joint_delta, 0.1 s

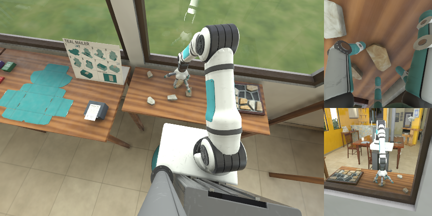R joints -17 54 92 0 34 43, 603 164 47, 0 0 -100, 89 -45 0, 101, tips 0 -59 147, 113 -37 129, 35 47 146, -35 47 146, -113 -37 129. Torso joints 753. Base. Camera 1 198 894, 38 7 -92, 17 -98 0

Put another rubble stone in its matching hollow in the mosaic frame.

R500508496500496500496t500504500i500500500m498497500r502497500l500500500 B500500500
